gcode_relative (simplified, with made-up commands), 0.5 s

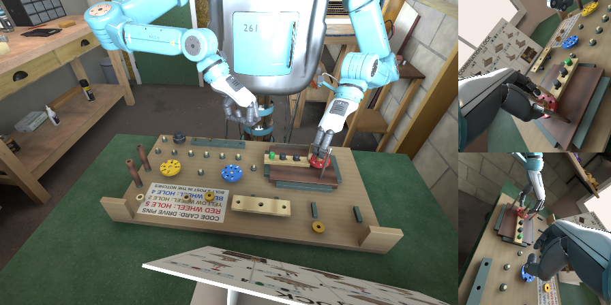R 415 -44 948, 1 0 -100, 44 90 0, 6, tips 18 31 106, 18 61 107, 6 44 74. L 424 178 891, 7 -2 -100, -90 43 -7, 26, tips 15 -27 124, 24 -68 126, 6 -68 125. Base. Camera 925 5 1306, -74 -12 -66, -14 99 -3

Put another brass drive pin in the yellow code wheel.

T1 G91 G1 X-18.0 Y-49.8 Z-27.2 A-1.3 B-5.3 C-11.9 S6.3
T2 G91 G1 X4.0 Y17.8 Z74.8 A0.6 B0.5 C-6.2 S26.9
